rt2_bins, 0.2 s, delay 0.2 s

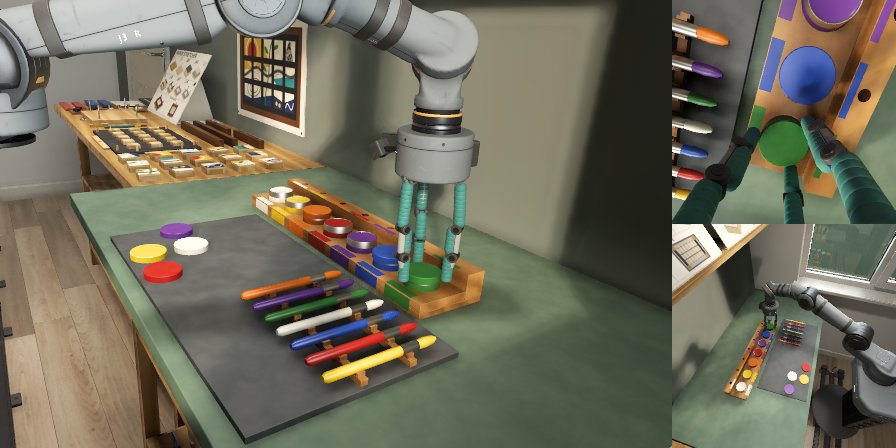R 682 -247 852, 3 0 -100, 52 85 2, 54. Base. Camera 183 -732 1158, 54 77 -34, 83 -56 5

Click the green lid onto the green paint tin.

0 128 128 129 128 128 128 124 128 128 128
